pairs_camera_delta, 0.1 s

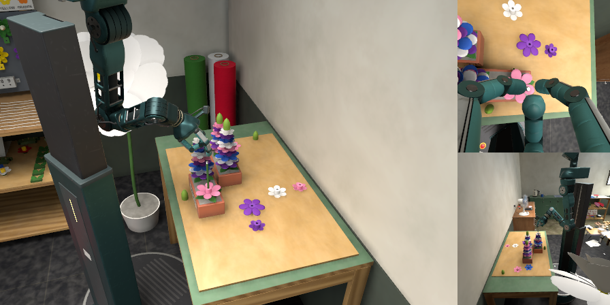R -79 0 1303, 56 74 38, -17 55 -82, 18, tips 0 -20 144, 10 5 153, 19 -11 99. Base. Camera 1731, -1 -84 -55

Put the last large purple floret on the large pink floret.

position x=+0 y=+0 z=+0 grip=+2 thumb thumb_x=+0 thumb_y=-2 thumb_z=+1 index index_x=+4 index_y=+2 index_z=+0 middle middle_x=+0 middle_y=+0 middle_z=+0 | base forward=+0 left=+0 turn_left=+0.0
